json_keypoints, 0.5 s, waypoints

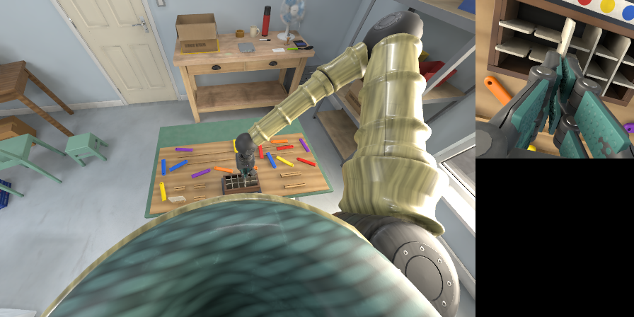R 478 -150 139, -1 0 -100, 12 99 0, 2. Base. Head -15 57. Camera 118 -19 849, 53 -14 -83, -26 -97 0
{"arm": {"points": [478.7, -150.3, 259.4, 476.4, -161.0, 139.4, 479.1, -139.5, 139.4]}, "base": [0.0, 0.0, 0.000], "head": [-0.264, 0.987]}

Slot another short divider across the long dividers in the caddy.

{"arm": {"points": [477.6, -150.7, 224.3, 475.6, -160.5, 104.3, 478.0, -140.7, 104.3]}, "base": [-0.1, 0.0, 0.000]}
